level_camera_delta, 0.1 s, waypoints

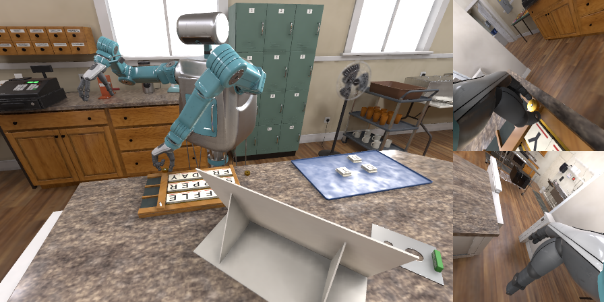R -578 228 947, 0 100 0, -57 0 -82, 96, tips 15 -12 123, 21 106 124, 4 106 125. L -265 487 742, 0 100 0, 99 0 -14, 19, tips 15 -23 124, 15 -71 126, 6 -43 74. Base. Camera 542, 0 48 88, 100 1 0

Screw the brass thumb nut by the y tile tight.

R501499500500500500500 L500500501500456500499t500500500i500500500m500500500 B499500500
